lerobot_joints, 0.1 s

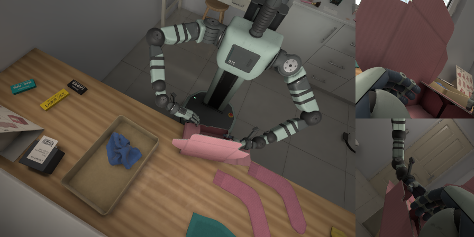R joints 98 47 52 94 -5 -45 -108, 465 -83 816, -5 52 -85, -6 85 52, 56, tips 13 4 105, 18 74 106, 4 72 105, -11 74 102. L joints 40 59 102 102 -20 -22 -45, 483 103 824, -2 -99 -11, -97 5 -24, 43, tips 12 -11 104, 18 -67 105, 4 -67 105, -10 -69 102. Torso joints 625. Base. Camera 915 -48 1664, -44 -11 -89, -45 88 11
{"right_j1.pos": 97.5, "right_j2.pos": 46.6, "right_j3.pos": 52.1, "right_j4.pos": 93.7, "right_j5.pos": -4.8, "right_j6.pos": -45.3, "right_j7.pos": -107.8, "right_grip.pos": 69, "right_thumb_x.pos": 13.0, "right_thumb_y.pos": 4.3, "right_thumb_z.pos": 104.7, "right_index_x.pos": 17.6, "right_index_y.pos": 73.7, "right_index_z.pos": 105.8, "right_middle_x.pos": 4.0, "right_middle_y.pos": 71.6, "right_middle_z.pos": 105.5, "right_ring_x.pos": -10.8, "right_ring_y.pos": 74.2, "right_ring_z.pos": 102.2, "left_j1.pos": 39.8, "left_j2.pos": 59.1, "left_j3.pos": 102.2, "left_j4.pos": 101.5, "left_j5.pos": -20.0, "left_j6.pos": -22.2, "left_j7.pos": -45.1, "left_grip.pos": 54, "left_thumb_x.pos": 12.3, "left_thumb_y.pos": -11.4, "left_thumb_z.pos": 104.2, "left_index_x.pos": 17.7, "left_index_y.pos": -67.3, "left_index_z.pos": 105.2, "left_middle_x.pos": 3.5, "left_middle_y.pos": -67.4, "left_middle_z.pos": 105.3, "left_ring_x.pos": -10.4, "left_ring_y.pos": -69.2, "left_ring_z.pos": 102.4, "t1.pos": 624.9, "forward.pos": 0.0, "left.pos": 0.0, "turn_left.pos": 0.0}

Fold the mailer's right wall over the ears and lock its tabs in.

{"right_j1.pos": 101.3, "right_j2.pos": 42.5, "right_j3.pos": 48.3, "right_j4.pos": 94.6, "right_j5.pos": 0.4, "right_j6.pos": -39.5, "right_j7.pos": -108.6, "right_grip.pos": 62, "right_thumb_x.pos": 13.0, "right_thumb_y.pos": 7.7, "right_thumb_z.pos": 104.7, "right_index_x.pos": 17.6, "right_index_y.pos": 71.1, "right_index_z.pos": 105.8, "right_middle_x.pos": 3.5, "right_middle_y.pos": 70.1, "right_middle_z.pos": 105.8, "right_ring_x.pos": -10.9, "right_ring_y.pos": 70.2, "right_ring_z.pos": 102.4, "left_j1.pos": 38.9, "left_j2.pos": 58.3, "left_j3.pos": 101.9, "left_j4.pos": 100.4, "left_j5.pos": -20.3, "left_j6.pos": -22.9, "left_j7.pos": -44.9, "left_grip.pos": 59, "left_thumb_x.pos": 5.5, "left_thumb_y.pos": -7.6, "left_thumb_z.pos": 103.3, "left_index_x.pos": 17.7, "left_index_y.pos": -67.2, "left_index_z.pos": 105.3, "left_middle_x.pos": 3.5, "left_middle_y.pos": -67.6, "left_middle_z.pos": 105.3, "left_ring_x.pos": -11.4, "left_ring_y.pos": -67.1, "left_ring_z.pos": 102.6, "t1.pos": 624.3, "forward.pos": 0.1, "left.pos": -0.1, "turn_left.pos": 0.0}
